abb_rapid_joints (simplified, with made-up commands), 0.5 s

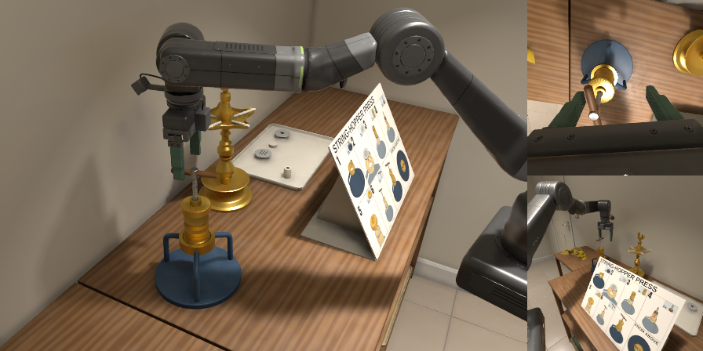R joints -42 63 25 0 92 13, 647 434 1094, -1 0 -100, 48 -88 0, 88. Torso joints 540. Base. Camera 16 980 1596, 53 -66 -54, -76 -65 4
MoveAbsJ [-41.6,63.5,24.5,0.3,92.0,12.7], v10, fine, tool0;
g_MoveTo 87.8;
Set_torso [540.2];
Set_base [0.0,0.0,0.0];

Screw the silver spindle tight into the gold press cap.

MoveAbsJ [-44.6,59.6,32.4,0.1,87.7,13.8], v100, fine, tool0;
Set_base [0.1,-0.2,0.0];
